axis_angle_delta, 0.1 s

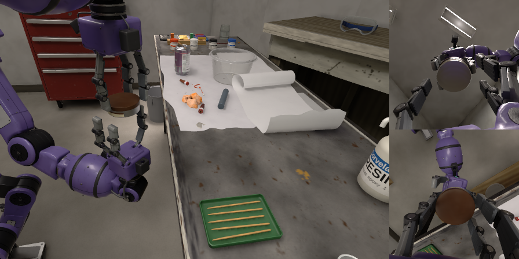R 589 -94 922, 1 0 -100, 71 71 1, 74. L 587 -91 862, 0 0 100, -71 -71 0, 94. Camera 657 -597 1169, 17 81 -56, 98 -17 5

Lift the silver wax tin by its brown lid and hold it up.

right position: -0.4 0.1 -1.5; rotation: 0.21 0.98 -0.05 0.7; gripper: 6.3
left position: 0.0 0.0 0.0; rotation: -0.68 0.73 0.09 0.1
